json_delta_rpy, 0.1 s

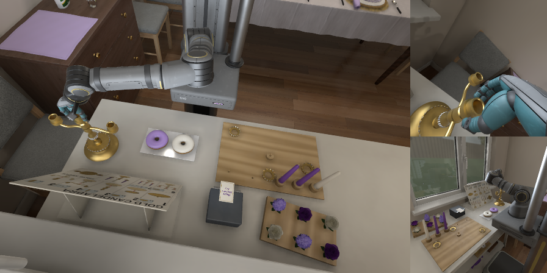R 417 -355 1003, 0 2 -100, -16 -99 -2, 39, tips 13 14 105, 18 65 105, 4 65 106. Base. Camera 775 109 1597, -52 -3 -86, -15 99 5

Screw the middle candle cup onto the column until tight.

{"arm": {"position": {"x": -0.1, "y": 0.7, "z": -0.1}, "rotation": {"roll": 0.0, "pitch": -0.2, "yaw": 10.4}}}
